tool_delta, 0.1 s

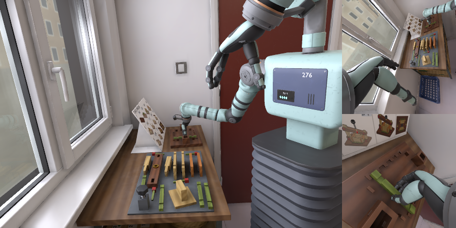R 52 516 1298, -1 96 -29, -3 29 96, 11, tips 11 27 105, 19 51 104, 3 51 103. L 123 63 418, 0 100 0, 72 0 -70, 81, tips 13 10 103, 18 -89 104, 3 -90 105. Base. Camera 557, -2 27 96, 100 8 0

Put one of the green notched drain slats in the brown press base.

R500500500495501500489t500512497i500495498m500495497 L500500500 B500500500
